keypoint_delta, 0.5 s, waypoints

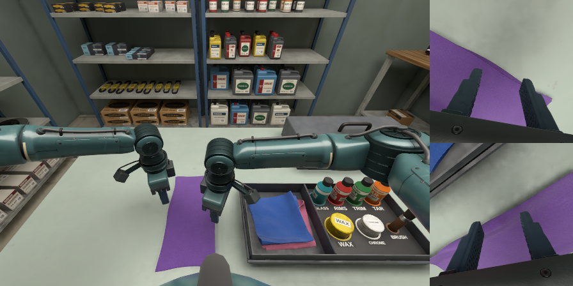R 10 474 275, -1 100 0, -35 0 -94, 46. L -156 477 334, 0 100 0, -33 0 94, 48. Base. Head 0 40. Camera 546, 0 64 77, 100 0 0

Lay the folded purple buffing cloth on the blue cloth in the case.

R480521531476501509522501492 L518520472522499508476500491 E500500
